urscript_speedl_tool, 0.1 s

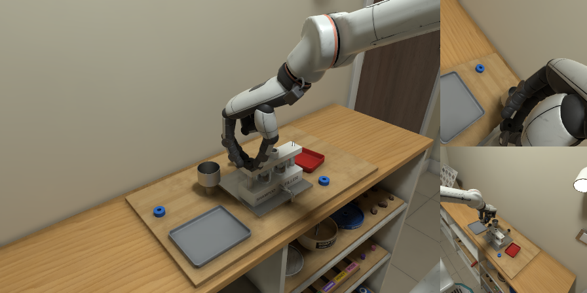R 47 408 615, 1 100 0, -87 1 50, 16, tips 21 46 176, 34 84 178, 9 84 178, -15 61 79, -31 59 72. Base. Camera 577, -2 52 85, 100 4 0

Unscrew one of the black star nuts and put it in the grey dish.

speedl(in_tool([0.069, 0.008, 0.030, 0.00, -0.01, 0.54]), a=5)
rq_move(252)
set_thumb([0.000, 0.000, 0.000])
set_index([0.000, 0.000, 0.000])
set_middle([0.000, 0.000, 0.000])
set_ring([0.000, 0.000, 0.000])
set_little([0.000, 0.000, 0.000])
set_base([0.000, 0.000, 0.00])
